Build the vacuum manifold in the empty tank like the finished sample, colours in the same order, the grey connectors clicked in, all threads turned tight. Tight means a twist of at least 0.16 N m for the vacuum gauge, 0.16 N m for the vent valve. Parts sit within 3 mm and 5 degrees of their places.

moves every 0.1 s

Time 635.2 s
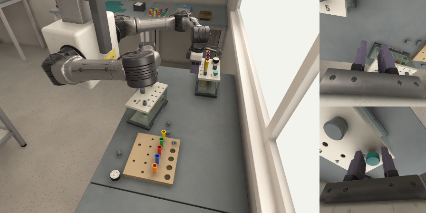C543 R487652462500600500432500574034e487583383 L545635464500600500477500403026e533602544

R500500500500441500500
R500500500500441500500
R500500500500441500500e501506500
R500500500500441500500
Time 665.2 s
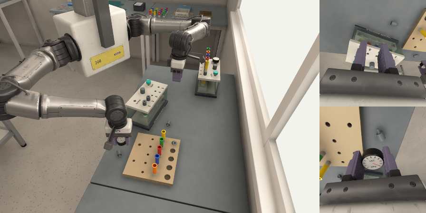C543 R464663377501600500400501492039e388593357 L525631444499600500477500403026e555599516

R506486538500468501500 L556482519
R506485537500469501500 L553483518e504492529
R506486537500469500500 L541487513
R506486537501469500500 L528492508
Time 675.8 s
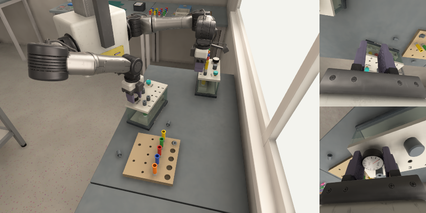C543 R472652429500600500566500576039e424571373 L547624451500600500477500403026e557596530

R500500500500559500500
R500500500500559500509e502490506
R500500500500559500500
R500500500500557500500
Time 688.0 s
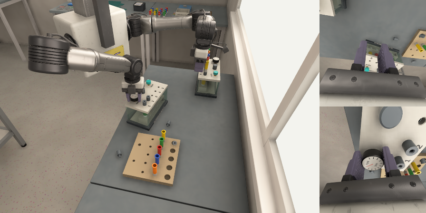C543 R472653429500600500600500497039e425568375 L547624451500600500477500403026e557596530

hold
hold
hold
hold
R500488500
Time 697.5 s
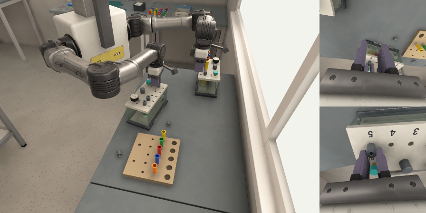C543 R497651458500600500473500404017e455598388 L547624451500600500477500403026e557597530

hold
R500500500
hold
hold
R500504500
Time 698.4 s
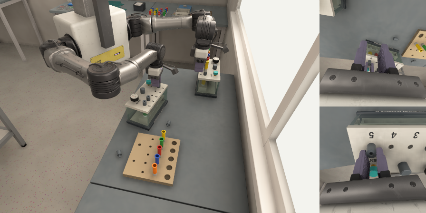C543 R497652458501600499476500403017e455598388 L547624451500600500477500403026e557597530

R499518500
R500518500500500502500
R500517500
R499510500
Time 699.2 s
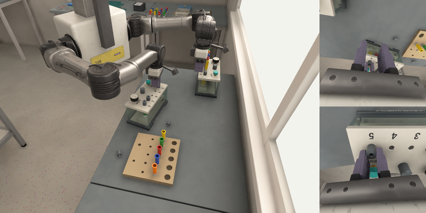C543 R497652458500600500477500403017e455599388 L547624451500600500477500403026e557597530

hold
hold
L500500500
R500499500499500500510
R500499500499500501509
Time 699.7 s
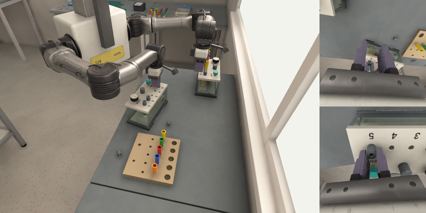C543 R497652458501600500477500403017e455598388 L547624451500600500477500403026e557597530

hold
hold
R500500500500500500500
hold
hold
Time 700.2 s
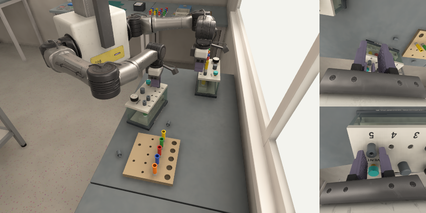C543 R497652458500600500477500403026e455598388 L547624451500600500477500403026e557597530

hold
hold
R500490500
R501480499
R503480491
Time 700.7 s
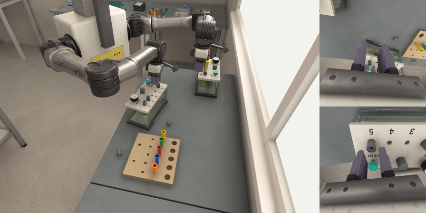C543 R497646458500600500477500403026e455596388 L547624451500600500477500403026e557597530

R505486483500502500500
R507495474500511500500
R510502467500522500500e486497487
R511508464500528500500
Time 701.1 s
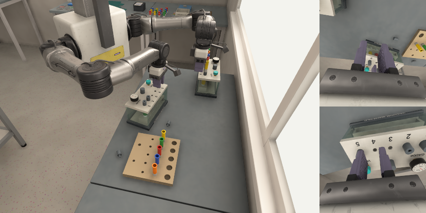C543 R501645446500600500456500410026e450594383 L547624451500600500477500403026e557597530

R511510464500530500500
R510511464500531500500
R510511464499531500500
R510513465499531500500
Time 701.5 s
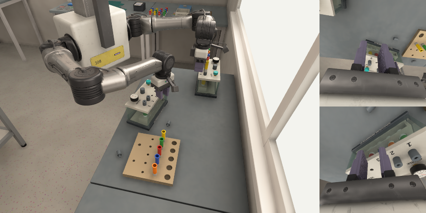C543 R505650430500600500421499439026e444596378 L547624451500600500477500403026e557597530

R510516466500531499500
R509521469500531499500
R508526472500531500500
R507530478500531500500
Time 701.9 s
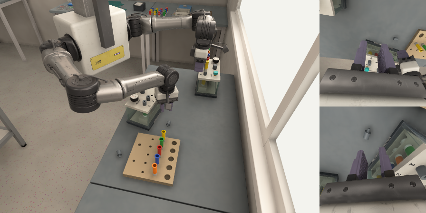C543 R509660417500600500402500482026e441601375 L547624451500600500477500403026e557597530

R505533483500530500500
R503535488500530500500
R502535492500528500500
R501528497500521499500
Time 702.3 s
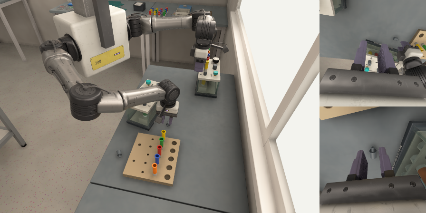C543 R511674412500600500403499524026e441610375 L547624451500600500477500403026e557596530

R501520499499513499500
R500510500499506500500
R500503500500502500500
hold
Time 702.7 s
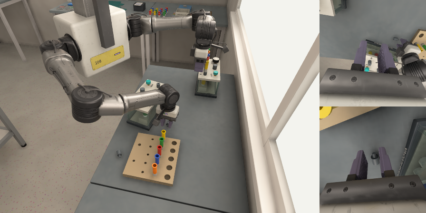C543 R511678412500600500405500533026e441613375 L547624451500600500477500403026e557596530

hold
R500507501
R500515501e502504502
R500518501
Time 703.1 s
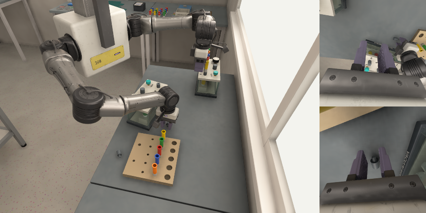C543 R511682413500600500405500532026e441614375 L547624451500600500477500403026e557596530

R500515500
R500509500
R500503500
hold
R500500500500500500474
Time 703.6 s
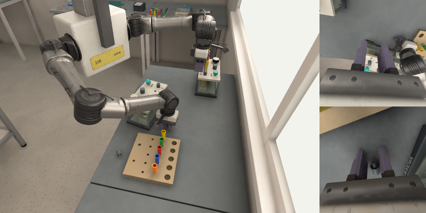C543 R511686413500600500405500532026e442616376 L547624451500600500477500403026e557596530

hold
hold
hold
hold
hold
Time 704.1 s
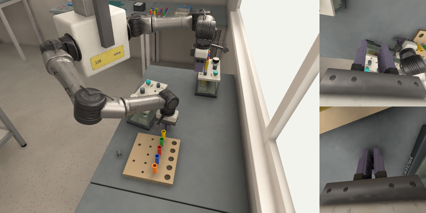C543 R511685413500600500405500532008e442616376 L547624451500600500477500403026e557596530

hold
hold
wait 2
R500490501504498500500
R500479502510496499500 L499500499499500500506
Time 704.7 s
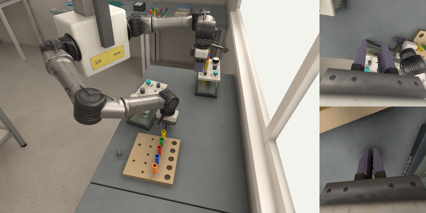C543 R511684413500600502405499531007e441616375 L547624451500600500477500403026e557596530

R499467503518494498500 L492502495495503500500
R499460504524491497500 L484504491491506500500
R499455505527490496500 L474507485486511499500
R499453506528490495500 L467508480481514498500
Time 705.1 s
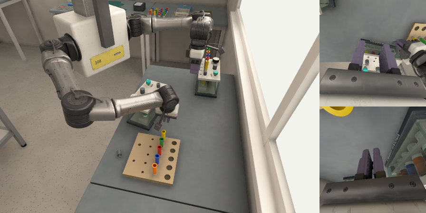C543 R511668415502594534402495519007e434615370 L541626447500599488468488406032e557599531

R499453506528490494500 L462509477478516498500
R499456505527491494500 L460509477477517497500
R499465503521494495500 L459509476476516495500
R499476502514496496500 L460509476476515493500e499516494
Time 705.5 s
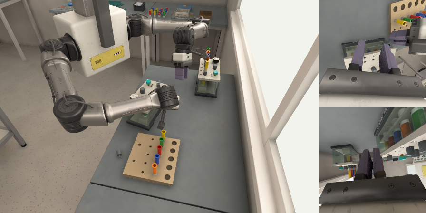C543 R510649417503575566400499505007e429619368 L524630437499590456446462425032e557607530

R500489501507498498500 L463510475478514492500
R500497501 L468511476479513492500
L479511480484509494500
L490510485490506496500
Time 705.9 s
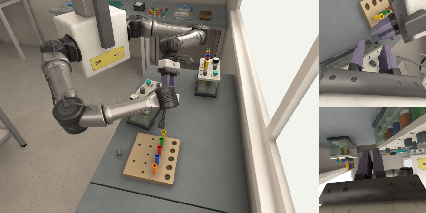C543 R510646417503571570400500503007e429620368 L511634427498573432430451449032e556614526

L497506492
hold
hold
L500506495
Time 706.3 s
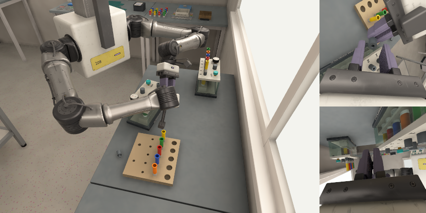C543 R510646417503571570400500503007e429620368 L510636425498571429428450452032e556616525

L499511490499500500500
L499512488
L499510490
L500506494
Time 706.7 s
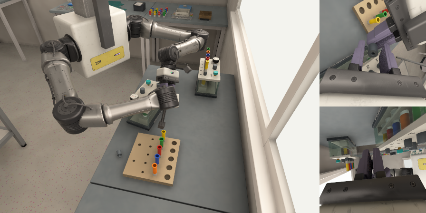C543 R510646417503571570400500503007e429620368 L510640421498570429428450453032e555619521

hold
hold
L500500500500500500468
hold
hold
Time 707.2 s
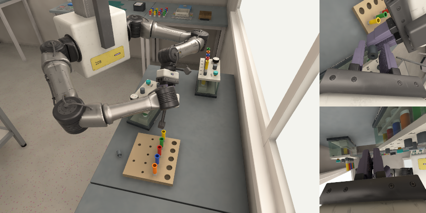C543 R510646417503571570400500503007e429620368 L510641420498570429428450453026e555620521

hold
hold
hold
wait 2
R500500500501500500517
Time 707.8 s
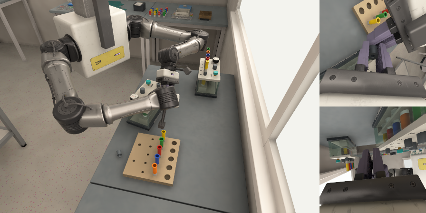C543 R510646417503571570400500503007e429620368 L510641420498570429428450453018e555620521

hold
R500500500500500500500
hold
hold
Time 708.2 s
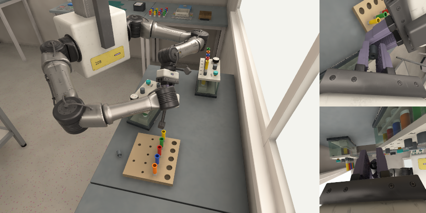C543 R510646417503571570400500503021e429620368 L510641420498570429428450453018e555620521

hold
hold
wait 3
R500493493 L500494507
R498488486e496489497 L498488515501500500500
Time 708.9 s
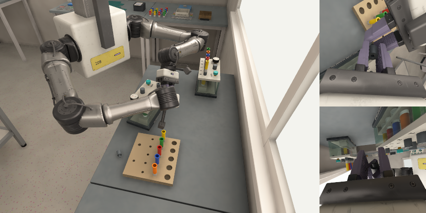C543 R510646416502571571400500503024e429620368 L510640421498570429428450453018e555619522

R491491479498499500500 L493490519505500500500
R481500473496498499503 L487496519510500499500
R470513467490496497500 L480504519518500499500
R461522464483494496500 L477509519525500499500
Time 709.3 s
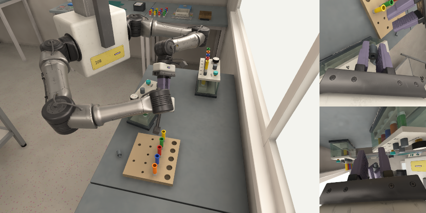C543 R503645405502576565400503500025e421617364 L505638429498580440427458446018e556613521

R458527463480493496500 L476512519529500499500
R458527463480492496500 L477513519530499499500
R458528463480491497500 L480516517530499499500
R458528464480491498500e461497493 L483517514527500499500
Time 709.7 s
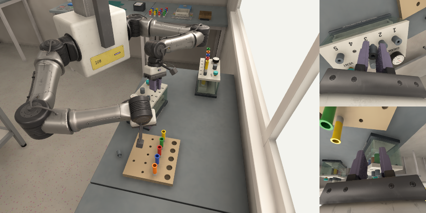C543 R485657388501592540401507487027e403616359 L495644437500598479428485433018e552607506

R458528464481491498500e461497495 L489516510520500499500
R458527464481491498500e461498497 L495513505513500499500
R461529466481491499500e465501499 L499508502
R467529471483492500500e470502500
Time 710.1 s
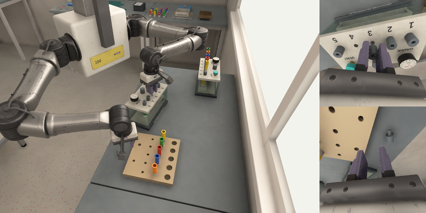C543 R467669373501599513404504472027e386615357 L492649440500600500427500431018e549607499

R479525481488494501500 L501500501500500500500
R490519491493497501500
R498511497496499500500
L500500499
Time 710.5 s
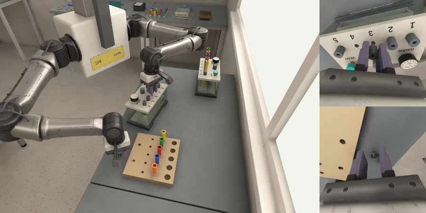C543 R461678367500600500406500466027e381617357 L492649440500600500427500431018e549607499

hold
hold
R500508500 L500503500
R499515500 L500505500500499500500
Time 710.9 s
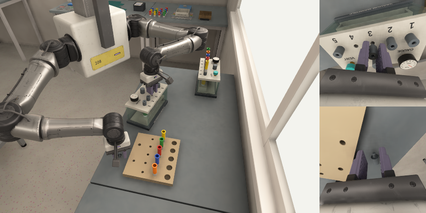C543 R461679367500600500406500466027e382618357 L492650440500600500427500431018e549608498

R499518501 L499506501500492501500
R500516500500500500473 L499505500500485501500
R500510500 L500504500500481500500
L501503500500481500500
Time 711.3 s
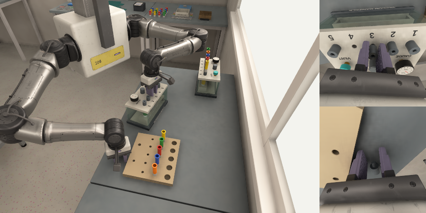C543 R461686367500600500406500466027e382621358 L492652440500600500442500419018e549609499

R500500500 L500502500500481500500
L500502500500481500500
L500502500500481500500
L500502500500482500500
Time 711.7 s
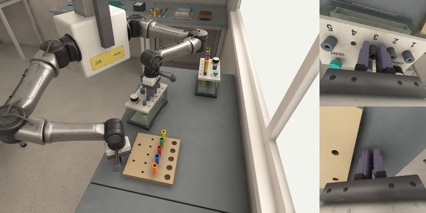C543 R461686367500600500406500466007e382621358 L492653440500600500467500406018e549610499

L500501500500489500500
hold
hold
L500504500
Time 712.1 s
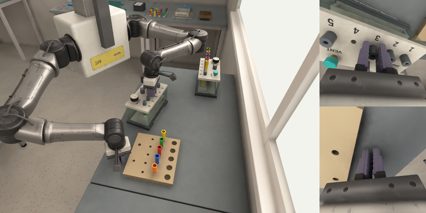C543 R461686367500600500406500466007e382621358 L492653440500600500476500403018e549611499

L500507500
L500510500
R500500500 L500514500
L500517500
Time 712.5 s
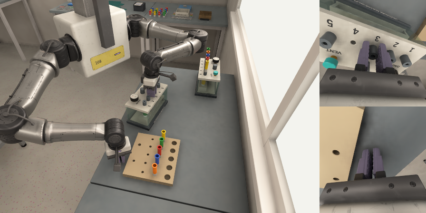C543 R461686367500600500406500466007e382620358 L492654440500600499476499403018e549611499

L500519500
hold
hold
L500512500
L500506500
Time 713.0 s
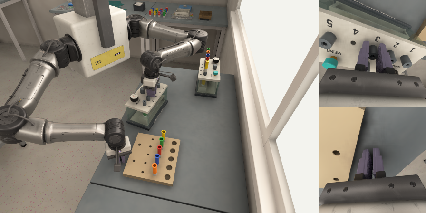C543 R461686367500600500406500466007e382621358 L492654440500600500476500403018e549611499

L500503500
L500500500
hold
L500499500
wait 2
L500499500500500500510
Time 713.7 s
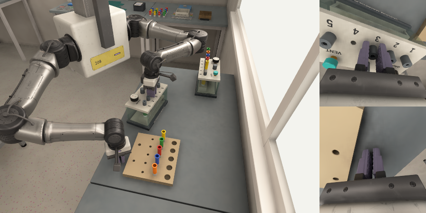C543 R461685367500600500406500466007e382621358 L492654440500600500476500403018e549611499

L500499500500499500509
hold
L500499499500500500500
hold
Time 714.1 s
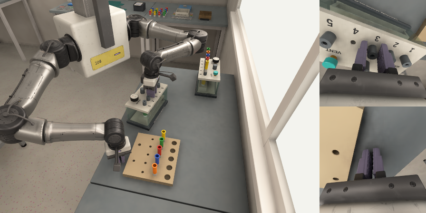C543 R461685367500600500406500466007e382621358 L492654440500600500477500403027e549611499

L500500500
hold
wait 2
R501490502 L500490500
R503478506502500500500 L500479499e500483498
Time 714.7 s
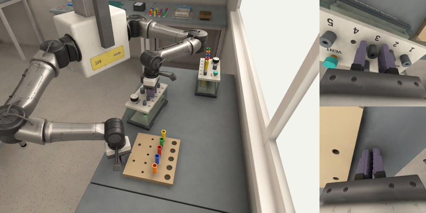C543 R461684368500600500406500466007e382620357 L492652440500600500477500403027e549610499

R508468515508504500500 L496474493499501500500
R512464526516508500500 L491475486496503500505
R514464533522510501500 L486479479488509500500
R515465535525511501500 L484484475480515499500
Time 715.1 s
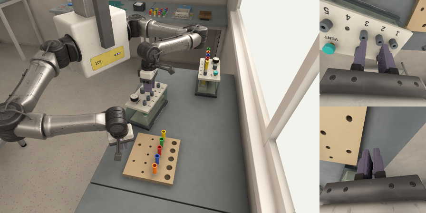C543 R465670378500598520403505476007e385617357 L489642434500600492471492405027e547604495

R516465537526512503500 L484487473477517497500
R516465537526512504500e514496500 L483488472476517496500
R516466535526511504500 L483489471475517495500
R515468531524509505500 L482490470475516494500
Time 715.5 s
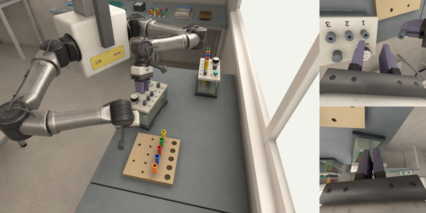C543 R472654393502584555400505495007e390616357 L482636422499591458447464423032e546604492

R511476525519507505500 L484493471476515493500
R507483517513505503500 L486496473478513492500
R503492508507502501500 L491502478483509493500
L496505485489506496500
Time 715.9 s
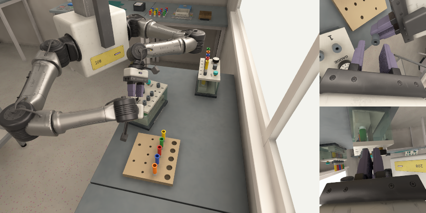C543 R475646401502571571400500503007e393617357 L476635411498574432430451448032e544607489

R500500500500500500500 L499505492495503498500
hold
hold
hold
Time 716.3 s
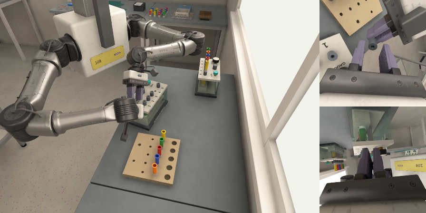C543 R475646401502571571400500503007e393617357 L476636409498571429428450452032e543609488

L500505496
L499510491
L499512489
L499510490
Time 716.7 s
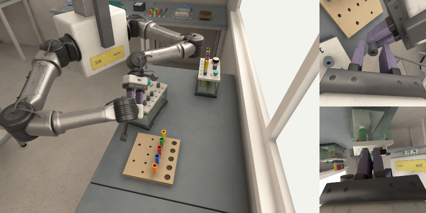C543 R475646401502571571400500503007e393617357 L475640405498571429428450452032e542611487

L500506494
hold
hold
L500500501500500500469
hold
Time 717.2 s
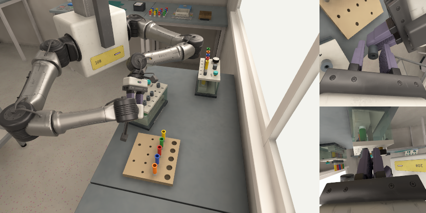C543 R475646401502571571400500503007e393617357 L475641404498571429428450452032e542612486

L500500500
hold
hold
hold
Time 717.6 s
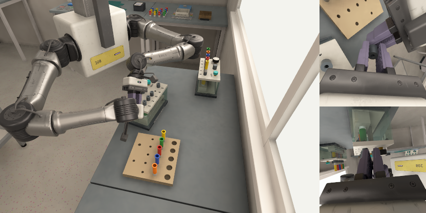C543 R475647401502571571400500503007e393617357 L475641404498571429428450453018e542612486

hold
hold
R500500500500500500517
hold
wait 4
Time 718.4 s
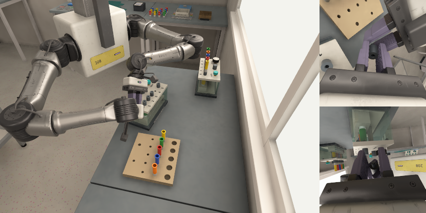C543 R475647401502571571400500503024e393617357 L475641404498571429428450452018e542612486

hold
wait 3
R500493493 L501493507
R501488484 L502488516501500500500
R508491473496500500500 L509490528506500500500
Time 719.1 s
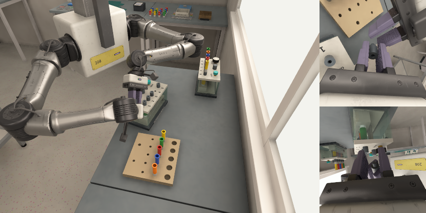C543 R476644398502571571400500503024e393616357 L476638407498571430428450452018e543610488

R516499466490499500508 L516496538512500500500
R525509460482498499500 L523503545519499499500
R530517455474497499500e530484503 L526509549526499499500
R532521452470497500500 L527512550530500499500
